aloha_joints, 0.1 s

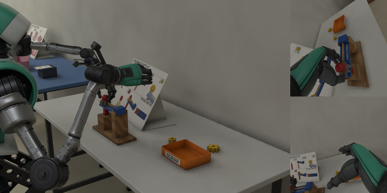R joints 22 37 22 134 -112 74 -125, 477 -225 1130, 34 79 -51, 94 -25 24, 96, tips 15 -12 123, 21 106 124, 4 106 125, -13 107 122, -28 104 102. L joints 116 67 -111 107 108 -48 -24, 510 204 931, 1 2 -100, -55 84 1, 42, tips 15 -18 124, 24 -75 125, 6 -75 125, -10 -40 66, -21 -39 60. Torso joints 218. Base. Camera -16 -1459 1484, 38 87 -31, 91 -41 -2
[2.027, 1.163, -1.942, 1.873, 1.879, -0.845, -0.410, 0.44, 0.015, -0.018, 0.124, 0.024, -0.075, 0.125, 0.006, -0.075, 0.125, -0.010, -0.040, 0.066, -0.021, -0.039, 0.060, 0.386, 0.651, 0.393, 2.335, -1.953, 1.287, -2.182, 1.00, 0.015, -0.012, 0.123, 0.021, 0.106, 0.124, 0.004, 0.106, 0.125, -0.013, 0.107, 0.122, -0.028, 0.104, 0.102, 0.218, 0.000, 0.000, 0.000]

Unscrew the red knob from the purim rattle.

[1.905, 1.048, -1.819, 1.643, 2.183, -1.093, -1.032, 0.44, 0.014, -0.018, 0.124, 0.024, -0.076, 0.125, 0.006, -0.074, 0.125, -0.010, -0.040, 0.066, -0.021, -0.039, 0.060, 0.386, 0.651, 0.392, 2.333, -1.953, 1.286, -2.183, 1.00, 0.015, -0.012, 0.123, 0.021, 0.106, 0.124, 0.004, 0.106, 0.125, -0.013, 0.107, 0.122, -0.028, 0.104, 0.102, 0.218, 0.000, 0.000, 0.000]
